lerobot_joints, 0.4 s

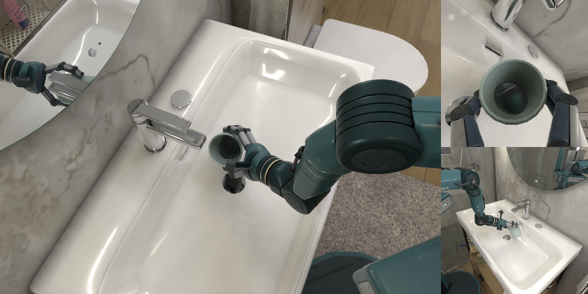R joints 38 -99 85 91 38 -61 39, 492 253 113, 81 38 -44, 58 -45 68, 66, tips 0 -42 122, 10 38 123, -10 39 123. Torso joints 815. Camera 147 346 798, 45 -10 -89, -34 -94 -7
{"j1.pos": 37.5, "j2.pos": -99.2, "j3.pos": 85.4, "j4.pos": 91.1, "j5.pos": 37.7, "j6.pos": -61.1, "j7.pos": 38.5, "grip.pos": 63, "thumb_x.pos": 0.0, "thumb_y.pos": -42.4, "thumb_z.pos": 122.1, "index_x.pos": 9.7, "index_y.pos": 37.7, "index_z.pos": 123.0, "middle_x.pos": -9.7, "middle_y.pos": 39.1, "middle_z.pos": 123.1, "t1.pos": 814.5}

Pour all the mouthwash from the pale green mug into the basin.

{"j1.pos": 34.1, "j2.pos": -97.0, "j3.pos": 88.5, "j4.pos": 90.7, "j5.pos": 38.1, "j6.pos": -66.7, "j7.pos": 23.0, "grip.pos": 49, "thumb_x.pos": 0.0, "thumb_y.pos": -15.4, "thumb_z.pos": 117.8, "index_x.pos": 9.7, "index_y.pos": 16.0, "index_z.pos": 119.3, "middle_x.pos": -9.7, "middle_y.pos": 14.2, "middle_z.pos": 119.1, "t1.pos": 814.6}
